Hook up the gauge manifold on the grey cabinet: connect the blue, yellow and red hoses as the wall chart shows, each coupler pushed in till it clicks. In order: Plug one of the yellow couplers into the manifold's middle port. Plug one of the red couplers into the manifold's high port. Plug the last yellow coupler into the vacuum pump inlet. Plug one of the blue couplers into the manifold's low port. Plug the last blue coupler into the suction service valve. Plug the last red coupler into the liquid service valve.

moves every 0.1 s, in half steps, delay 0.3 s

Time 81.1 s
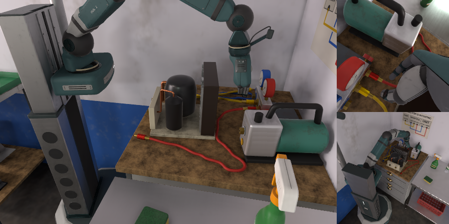C532 R563591430529579553482559422016t515525625i515568625m507543573e471504456

R521496583492484479500
R526496598492480473500
R529496607492480471500
R529496604493480472500
R524500591493478472500
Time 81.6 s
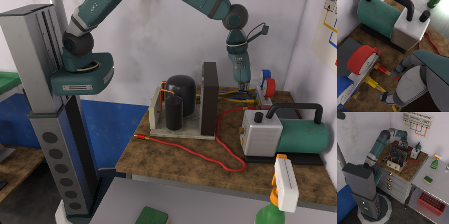C532 R567590443533578553495558418025t515520625i515574625m507543574e468498463

R519506573491476472500
R516508559488476472500
R514510552488476472500
R514512549486478474500
R514514546486478474500
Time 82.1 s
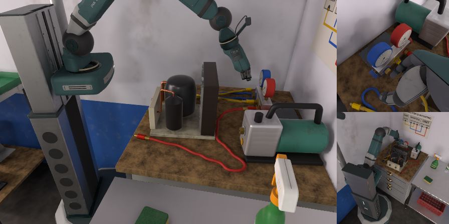C532 R573590466542572555526549417025t515519625i515574625m507543574e465495471

R513516545485478475500
R513518545485478475500
R511528535482478475500
R508544527479478478500
R505562518480480481500
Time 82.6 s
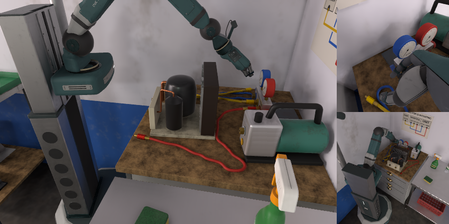C532 R577593478546569555553529420025t515519625i515574625m507543574e467496475

R502574513480482484500
R503572508484488488500
R503560506493494493500
R502536504497498497500
hold
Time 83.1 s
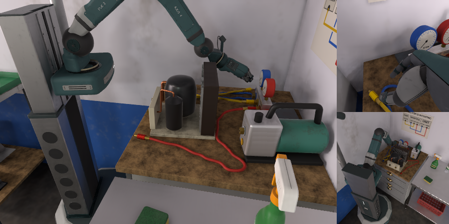C532 R578608483549570552570504428025t515519625i515574625m507543574e476505476

R500500500
hold
R503500503500500500500
R513506512500498500500
R525510523499496501500
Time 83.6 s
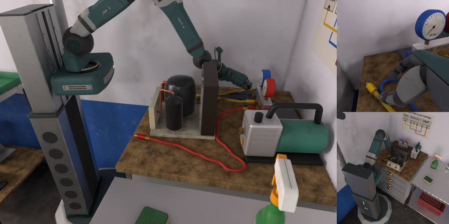C532 R579614484549571551571501430025t515519625i515574625m507543574e478508477

R535516533497494503500
R538520536497492503500
R531524529
R519530521500498500500
R507530510
